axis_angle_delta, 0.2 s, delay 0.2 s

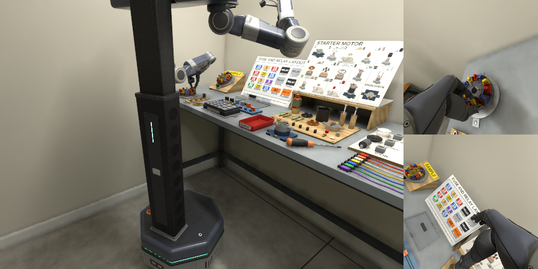R 462 -373 1237, 0 0 -100, 100 0 0, 96, tips 15 -12 123, 21 106 124, 4 106 125, -13 107 122, -28 104 102. L 487 192 935, -1 7 -100, 13 -99 -7, 3, tips 15 -34 125, 16 -58 126, 6 -45 63, -11 -43 56, -22 -41 51. Base. Camera -862 -655 1267, 79 46 -40, 50 -87 -1

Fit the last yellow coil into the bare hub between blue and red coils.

right position: 0.0 0.0 0.0; rotation: -0.82 -0.58 0.04 0.1
left position: 0.0 0.0 -1.1; gripper: 0.0; thumb: 0.1 -0.9 -0.3; index: 0.2 1.0 -0.3; middle: 0.0 0.1 0.0; ring: 0.0 0.0 0.0; little: 0.0 0.0 0.0
base: 0.0 0.0 0.0
